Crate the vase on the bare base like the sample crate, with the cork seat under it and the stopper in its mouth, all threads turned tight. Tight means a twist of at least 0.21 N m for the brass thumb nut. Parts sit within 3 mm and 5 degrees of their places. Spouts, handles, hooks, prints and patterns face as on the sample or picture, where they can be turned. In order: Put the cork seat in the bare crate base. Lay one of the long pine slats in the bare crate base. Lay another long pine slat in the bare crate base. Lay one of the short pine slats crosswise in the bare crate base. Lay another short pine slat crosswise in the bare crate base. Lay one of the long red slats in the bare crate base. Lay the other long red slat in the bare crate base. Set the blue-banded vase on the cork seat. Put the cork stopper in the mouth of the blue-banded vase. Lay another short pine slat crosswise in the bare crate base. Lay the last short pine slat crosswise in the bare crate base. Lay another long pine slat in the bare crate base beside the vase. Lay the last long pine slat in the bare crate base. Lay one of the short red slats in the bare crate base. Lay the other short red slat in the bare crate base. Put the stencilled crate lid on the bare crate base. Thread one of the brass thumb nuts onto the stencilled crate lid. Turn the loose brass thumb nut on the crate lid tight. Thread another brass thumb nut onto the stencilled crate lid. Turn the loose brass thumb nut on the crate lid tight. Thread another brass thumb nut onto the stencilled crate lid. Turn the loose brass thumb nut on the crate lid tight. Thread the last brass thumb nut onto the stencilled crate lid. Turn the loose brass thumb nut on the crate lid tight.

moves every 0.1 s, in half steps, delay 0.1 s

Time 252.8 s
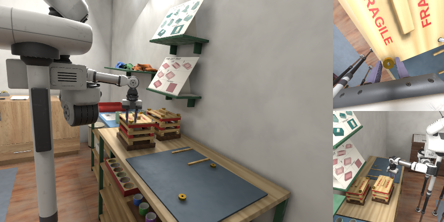C512 R457578511501600500595499532034e369516487

hold
hold
R500500500500506500500
R500500500500528500500
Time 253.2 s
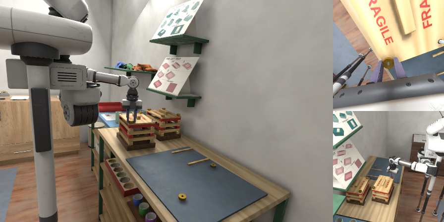C512 R457578511501600500595499532029e369515487

R500500500500556500500
R501500502500586500500
R501500502500606500500
R501500502500614500500
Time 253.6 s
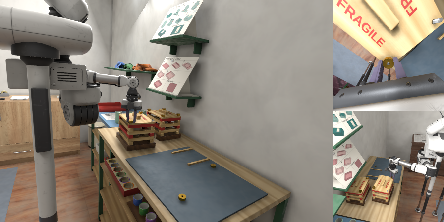C512 R457578511500600500599500486029e368519488

R501500502500614500500
R503500501500616500500e499544513
R503500501502616499500
R503498501502616499500
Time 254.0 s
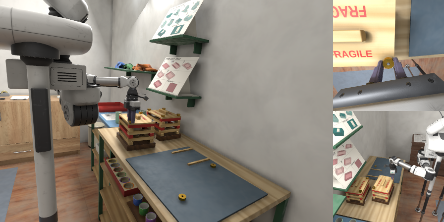C512 R456579511500600500549500413029e368529491

R503498501500618500500
R502500499500618500500
R500500500500616500500e500502500
R500500500500616500500e499494498
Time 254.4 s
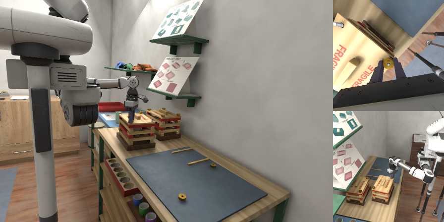C512 R457578511500600500478500402027e369534492

R500500500500618500500
R500500500500618500500e501506502
R500500500500620500500e499492498
R500500500500620500500
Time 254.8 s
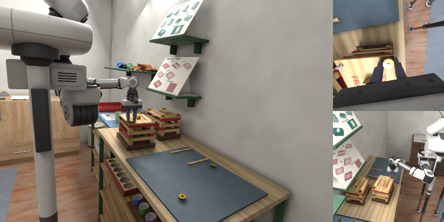C512 R457578511500600500414500449030e369534492

R500500500500618500500e503510503
R500500500500602500500e499492498
R500500500500578500500e498484496
R502500499500546500500
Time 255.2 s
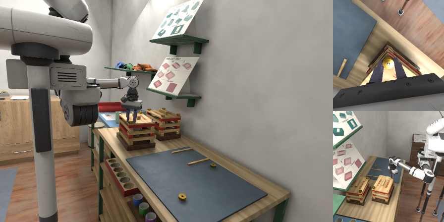C512 R457578511500600500404500526029e369533492

R500500500500520500500
hold
hold
R502500499500502500512
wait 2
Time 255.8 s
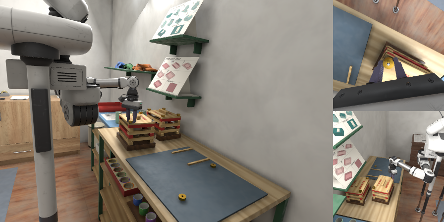C512 R457578511500600500406500534029e369533492

hold
hold
hold
hold
hold
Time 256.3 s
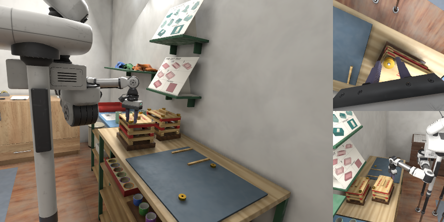C512 R457578511500600500406500535041e369533492

R498484501
R500468500
R510458498500496500500
R521460493500492500500
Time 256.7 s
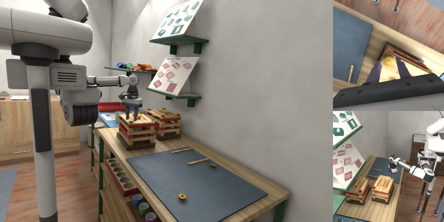C512 R457573511500600500406500534041e370530492

R526476490500490500500
R531494491500488500500
R548508485500482500500
R567516479500474500500
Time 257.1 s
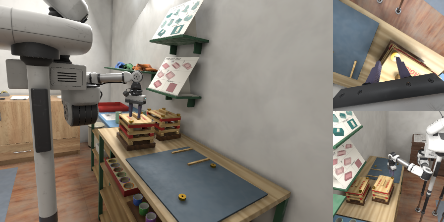C512 R465571508500600500403500525041e376526496

R586524471500468500500
R595526469500464500500
R599528467500462500500
R602528468499462498500
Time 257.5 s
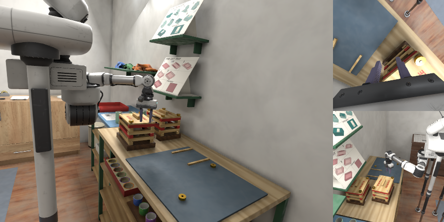C512 R481575503500600500400500504041e388524502

R601528466499462498500
R601526466499460498500
R601526466502460499500
R602528468502462499500
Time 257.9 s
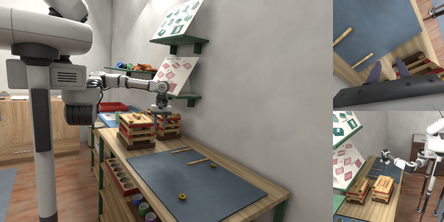C512 R502581496500600499403500475041e409522507

R600528469500462500500
R600528469499462498500
R599528467499462498500
R601526466501462497500
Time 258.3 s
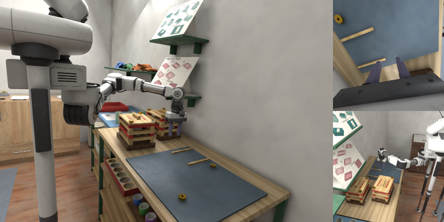C512 R523587489500600500413500450041e432522508

R602526468502462499500
R600528469500462500500
R599530467499462498500
R601528466501462497500
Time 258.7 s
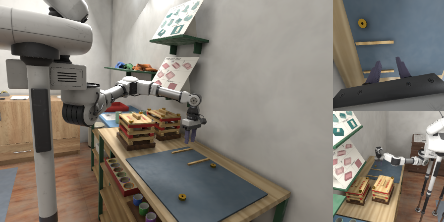C512 R544592483500600500430500428041e453525504

R602528468502462499500
R600530469500462500500
R594538471499464498500
R585544474501468497500
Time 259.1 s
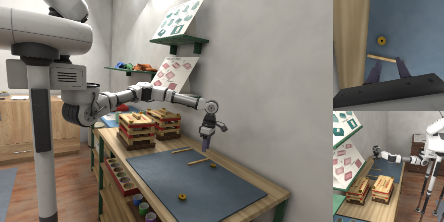C512 R568599475500600500455500411041e478532492

R556542484502478499500
R527536492502490499500
R509522500
R502508499499500498500
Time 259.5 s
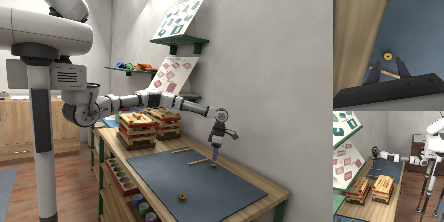C512 R575606472501600501465501406041e486536486

hold
hold
R499512503
R499526503
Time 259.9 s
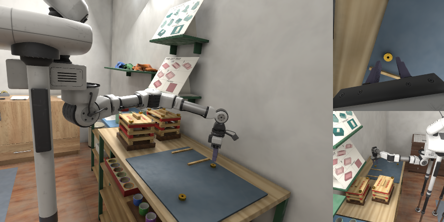C512 R575607472501600500465501406041e486537486

R499540503
R501544502
R500540500
R500530500500500500477
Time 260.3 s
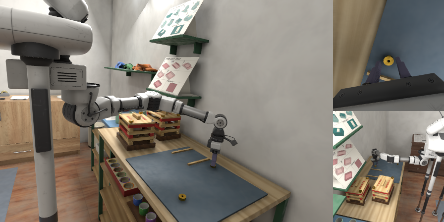C512 R575615473501600500465500406041e486540486

R500516500
R500508500
hold
hold
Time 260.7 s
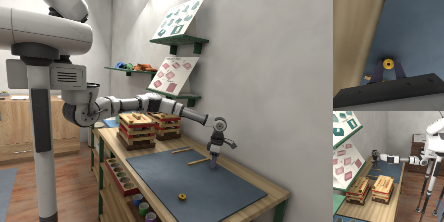C512 R575618473501600500465501406027e487543486

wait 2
R498486501
R493468503500496500500
R474452516500480500500
R449446529500462500500
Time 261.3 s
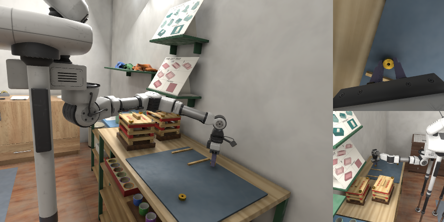C512 R574614473501600500467501406027e486541487

R426446541498446501500
R414452549498434501500
R410456553498430501500
R409456551500430500500
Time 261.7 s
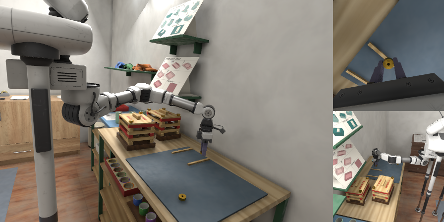C512 R559604482501600500507500400027e472532496

R407454552501430502500
R407454552498430501500
R410456553498430501500
R410456553498430501500e406464515
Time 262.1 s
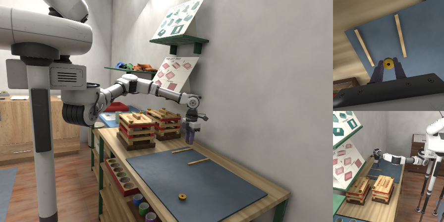C512 R537593494502600500559499419027e448520505

R410456553500430500500e405478513
R410456553500430500500e403494512
R410456553501430502500e407498508
R410456553499430503500e409492501
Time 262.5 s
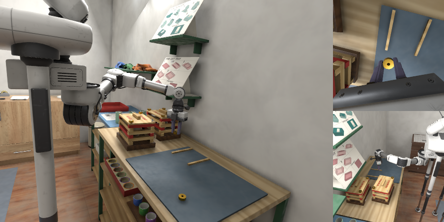C512 R521585504502600501588499453027e432517507

R409456551498430501500e410498498
R409456551500432500500e411496491
R410458553500432500500e415504490
R410460553500430500500e419504485
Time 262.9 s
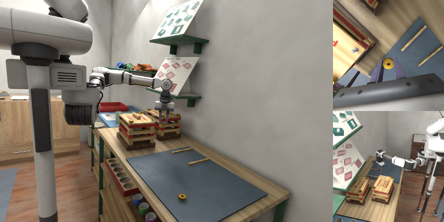C512 R502576515501600501600499501027e413516506

R412468552498432501500e427498482
R416476548499436503500
R437484536501452502500
R456492524500466500500
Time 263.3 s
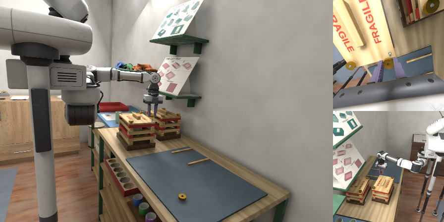C512 R483570526501600501587499549027e395515501

R456494524500466500500
R441494535500456500500e460498483
R422492546500442500500e449518483
R410494553500430500500e443520479
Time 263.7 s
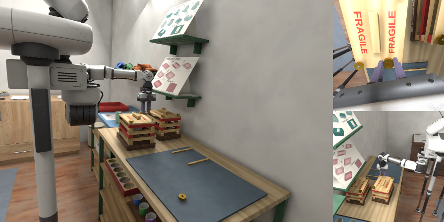C512 R471568533501600501567499574027e386515498

R402494556500426500500e447506473
R402494556499426503500
R402494556499426503500
R402496556500426500500
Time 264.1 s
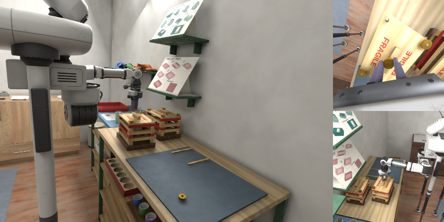C512 R453567543500600500526500596027e378516494

R405504553500428500500
R414514549500436500500
R443524534501456502500
R472528517501478502500
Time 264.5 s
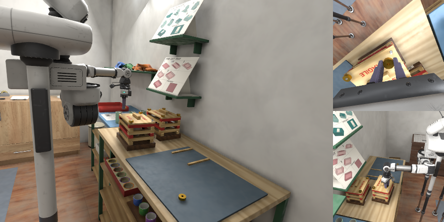C512 R434569554500600500475500597027e371515488

R491520504501492502500
R498508501500498500500
hold
hold
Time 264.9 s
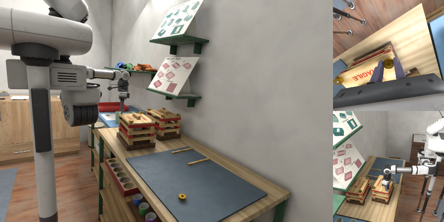C512 R432572555500600500472500596027e371516488

R502502499
R500506500
R501512502
R501514502
R500514500
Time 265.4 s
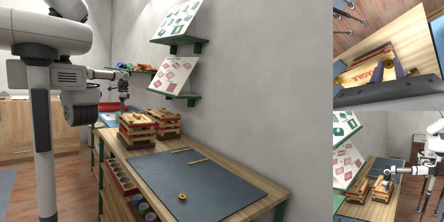C512 R432573555500600500472500596027e371516488

R500514500
R500512500
R500510500500504500500
R500506500500528500500
